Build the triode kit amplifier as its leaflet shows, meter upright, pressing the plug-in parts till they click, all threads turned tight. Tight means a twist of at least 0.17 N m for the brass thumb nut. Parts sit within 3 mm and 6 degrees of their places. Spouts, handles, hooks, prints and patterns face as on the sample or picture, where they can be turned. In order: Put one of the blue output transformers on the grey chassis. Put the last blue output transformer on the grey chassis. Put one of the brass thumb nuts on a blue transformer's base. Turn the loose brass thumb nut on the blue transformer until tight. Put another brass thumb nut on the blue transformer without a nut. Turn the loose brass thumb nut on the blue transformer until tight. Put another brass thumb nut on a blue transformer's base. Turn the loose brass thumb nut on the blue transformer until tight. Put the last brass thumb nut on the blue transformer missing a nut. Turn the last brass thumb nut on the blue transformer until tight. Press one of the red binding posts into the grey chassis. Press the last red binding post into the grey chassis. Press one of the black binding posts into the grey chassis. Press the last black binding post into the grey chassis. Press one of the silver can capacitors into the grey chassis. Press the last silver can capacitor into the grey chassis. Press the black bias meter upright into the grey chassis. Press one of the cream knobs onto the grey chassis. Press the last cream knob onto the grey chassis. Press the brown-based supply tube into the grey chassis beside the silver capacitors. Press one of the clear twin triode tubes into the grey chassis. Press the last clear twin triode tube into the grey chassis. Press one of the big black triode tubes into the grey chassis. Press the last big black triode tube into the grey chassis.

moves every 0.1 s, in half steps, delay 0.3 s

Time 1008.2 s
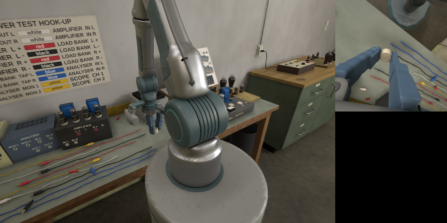C529 R476628420500600500431500427026e492475390

B479433499
B478432499
B478431499
B478429499
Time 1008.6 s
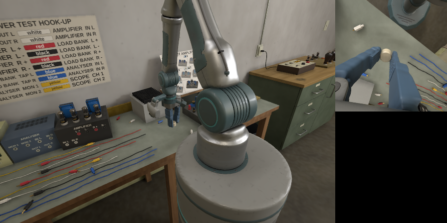C529 R503628436500600500431500427026e522475408

B478428500
B477428500
B477429499
B478429499
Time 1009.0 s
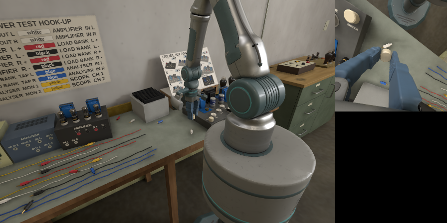C529 R527628449500600500431500428026e543475420

B478430499
B478431500
B479433500
B480435499
